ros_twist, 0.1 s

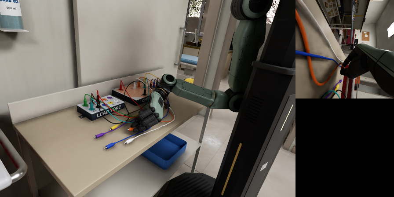R 146 436 31, 15 81 -57, -97 24 10, 0, tips 18 43 149, 22 70 151, 8 53 81, -13 50 72. Base. Camera -378 748 424, 76 -51 -40, -52 -85 9

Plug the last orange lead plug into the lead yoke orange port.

twist: {linear: {x: -0.009, y: 0.020, z: 0.020}, angular: {x: 0.00, y: 0.00, z: 0.00}}
gripper: {position: 0.000}
thumb: {thumb_x: 0.000, thumb_y: 0.000, thumb_z: 0.000}
index: {index_x: 0.002, index_y: -0.018, index_z: -0.005}
middle: {middle_x: 0.000, middle_y: 0.000, middle_z: 0.000}
ring: {ring_x: 0.000, ring_y: 0.000, ring_z: 0.000}
cmd_vel: {linear: {x: 0.000, y: 0.000}, angular: {z: 0.00}}
